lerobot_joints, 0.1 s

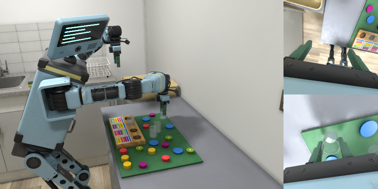R joints 118 7 -101 55 99 -82 47, 623 -59 61, 0 0 -100, 0 -100 0, 42. L joints 145 47 -82 111 -60 109 -110, 398 216 327, 0 0 -100, 0 -100 0, 100. Torso joints 414. Base. Camera 170 -1415 717, 22 91 -35, 97 -25 -4
{"right_j1.pos": 118.4, "right_j2.pos": 7.1, "right_j3.pos": -101.4, "right_j4.pos": 55.4, "right_j5.pos": 98.7, "right_j6.pos": -82.5, "right_j7.pos": 47.4, "right_grip.pos": 38, "left_j1.pos": 145.1, "left_j2.pos": 47.2, "left_j3.pos": -82.4, "left_j4.pos": 110.7, "left_j5.pos": -59.7, "left_j6.pos": 108.8, "left_j7.pos": -109.9, "left_grip.pos": 91, "t1.pos": 414.5, "forward.pos": 0.0, "left.pos": 0.0, "turn_left.pos": 0.0}

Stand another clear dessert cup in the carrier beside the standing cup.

{"right_j1.pos": 121.3, "right_j2.pos": 11.1, "right_j3.pos": -102.3, "right_j4.pos": 66.9, "right_j5.pos": 99.7, "right_j6.pos": -82.0, "right_j7.pos": 54.5, "right_grip.pos": 35, "left_j1.pos": 145.2, "left_j2.pos": 47.2, "left_j3.pos": -82.3, "left_j4.pos": 110.8, "left_j5.pos": -59.6, "left_j6.pos": 108.8, "left_j7.pos": -109.8, "left_grip.pos": 91, "t1.pos": 414.3, "forward.pos": -0.1, "left.pos": 0.1, "turn_left.pos": 0.0}
